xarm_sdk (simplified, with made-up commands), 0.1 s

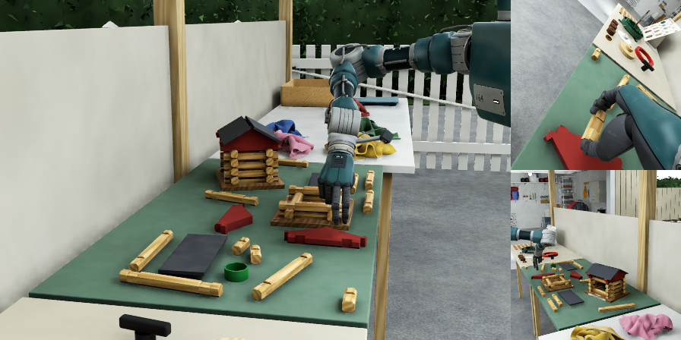R 425 -14 84, 0 1 -100, 39 92 1, 48, tips 16 15 124, 23 73 125, 6 84 126, -10 42 56, -22 42 51. Base. Camera 811 1352 524, -13 -96 -23, -99 14 -1
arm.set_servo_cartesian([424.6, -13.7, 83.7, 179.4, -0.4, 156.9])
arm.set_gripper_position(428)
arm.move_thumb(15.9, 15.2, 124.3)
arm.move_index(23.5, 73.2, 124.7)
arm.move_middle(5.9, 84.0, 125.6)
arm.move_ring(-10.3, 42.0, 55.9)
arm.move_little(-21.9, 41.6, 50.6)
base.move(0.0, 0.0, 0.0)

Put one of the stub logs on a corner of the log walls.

arm.set_servo_cartesian([414.6, -81.9, 91.6, 179.4, -0.4, 158.1])
arm.set_gripper_position(297)
arm.move_thumb(15.1, 33.2, 121.3)
arm.move_index(23.3, 72.9, 124.7)
arm.move_middle(6.1, 67.6, 122.6)
arm.move_ring(-10.1, 41.9, 56.1)
arm.move_little(-21.2, 40.8, 51.0)
